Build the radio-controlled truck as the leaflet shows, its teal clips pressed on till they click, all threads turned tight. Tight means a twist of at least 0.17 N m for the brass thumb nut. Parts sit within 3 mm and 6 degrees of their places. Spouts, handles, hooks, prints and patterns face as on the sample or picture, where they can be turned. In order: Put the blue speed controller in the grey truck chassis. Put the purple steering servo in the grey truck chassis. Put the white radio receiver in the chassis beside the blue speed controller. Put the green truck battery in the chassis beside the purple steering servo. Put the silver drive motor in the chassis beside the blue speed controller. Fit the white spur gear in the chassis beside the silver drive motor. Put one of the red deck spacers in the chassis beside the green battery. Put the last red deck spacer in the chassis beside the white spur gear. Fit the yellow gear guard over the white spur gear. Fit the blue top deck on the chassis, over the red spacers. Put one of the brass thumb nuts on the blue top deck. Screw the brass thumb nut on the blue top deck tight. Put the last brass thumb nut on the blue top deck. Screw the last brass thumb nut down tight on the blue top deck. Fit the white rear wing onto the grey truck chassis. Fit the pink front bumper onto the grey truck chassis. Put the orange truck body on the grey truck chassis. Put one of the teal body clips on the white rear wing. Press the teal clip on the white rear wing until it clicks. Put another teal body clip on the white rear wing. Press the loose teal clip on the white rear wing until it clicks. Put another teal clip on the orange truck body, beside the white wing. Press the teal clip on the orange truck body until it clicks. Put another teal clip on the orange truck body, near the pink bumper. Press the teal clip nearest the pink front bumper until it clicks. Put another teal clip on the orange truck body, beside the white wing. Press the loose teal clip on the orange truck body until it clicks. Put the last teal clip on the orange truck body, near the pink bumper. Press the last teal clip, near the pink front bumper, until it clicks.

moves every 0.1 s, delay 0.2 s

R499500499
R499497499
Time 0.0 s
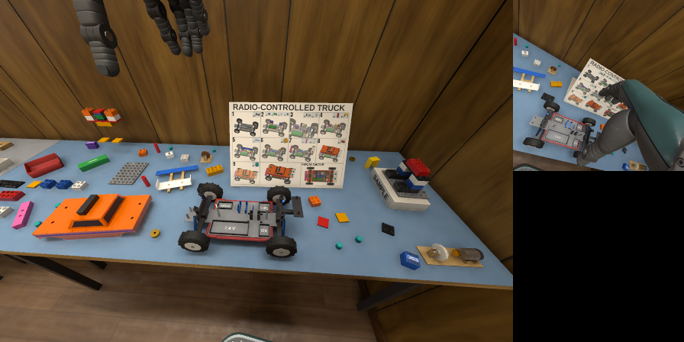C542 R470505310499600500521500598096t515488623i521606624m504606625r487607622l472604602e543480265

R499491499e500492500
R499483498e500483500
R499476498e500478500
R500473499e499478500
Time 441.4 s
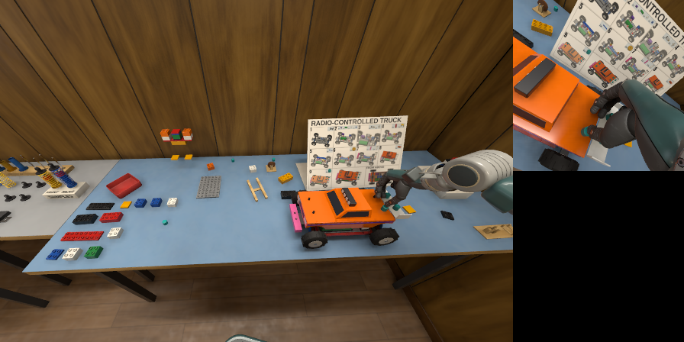C542 R601605337496600493496507600018t515530624i524564626m506563625r490540566l478539559e625559235

R499510500
R499514500
R499517500
R499517499
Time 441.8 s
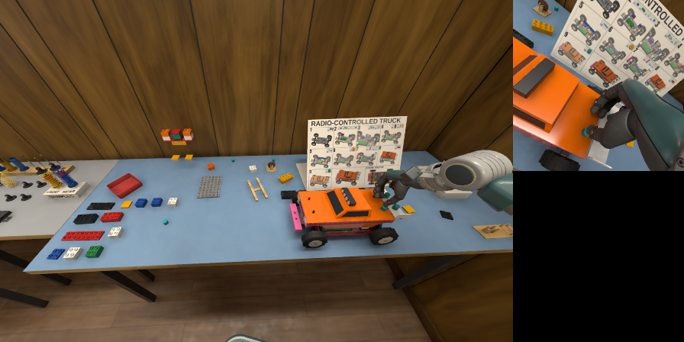C542 R602606339495600493496507600018t515530624i524564626m506563625r490540566l478539559e625560238

Rt501501500
hold
R499517499
Rt501502501
R499513498t502502501e501498495
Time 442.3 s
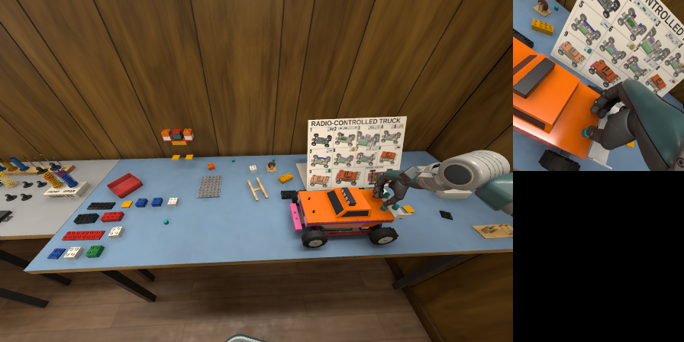C542 R602606339495600493496507600019t514529624i524564626m506563625r490540566l478539559e625560239

R499507498
R500501496502501499500
R499495491505501498500
R498494487507500497500
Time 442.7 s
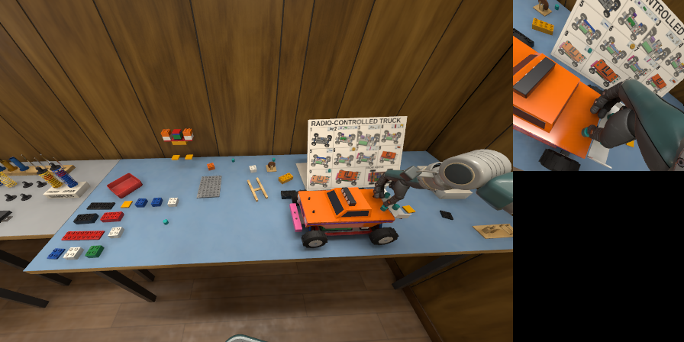C542 R602606338495600492496508600018t515530625i524564626m506563625r490540566l478539559e625559238

R498498485509500497500
R498505487507500497500t499499500
R498511493
R498510499
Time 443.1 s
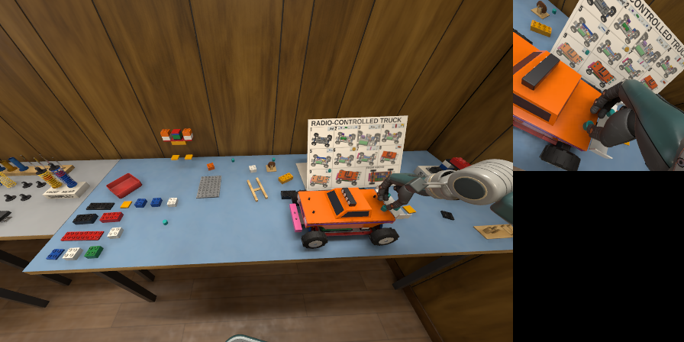C542 R602605334499600502496498600017t516531625i524564626m506563625r490540566l478539559e625558230

R499506500
R499501499501500500500
hold
hold
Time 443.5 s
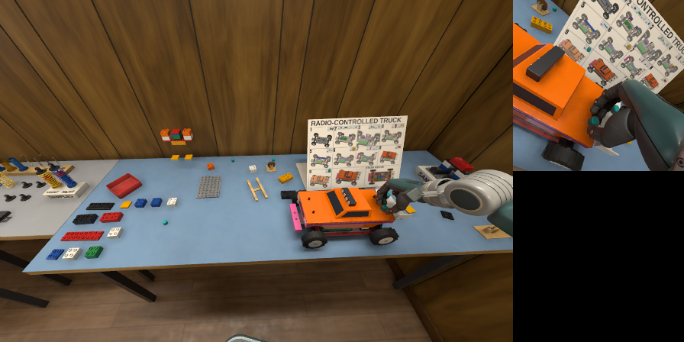C542 R602608333500600503496497600018t515530625i524564626m506563625r490540566l478539559e625559227

Rt500506500i500493500m500495500
hold
Rt500506500i500492499m500495500
Rt500501499i500492499m500495500
